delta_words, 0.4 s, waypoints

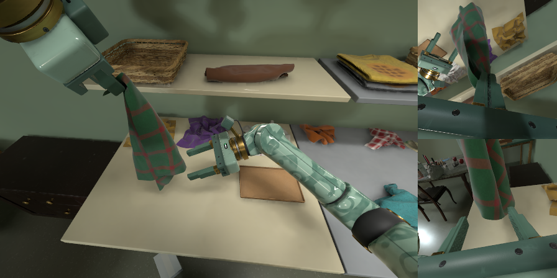R -47 375 268, -93 36 -12, -12 1 99, 70. L -156 129 248, 5 85 53, -64 -38 66, 2. Base. Head 6 46. Camera 1406, 0 72 70, 100 0 0

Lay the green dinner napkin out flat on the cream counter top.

R left 30 down 11 near 4 tipaway 0 L right 0 open 3 B500500500
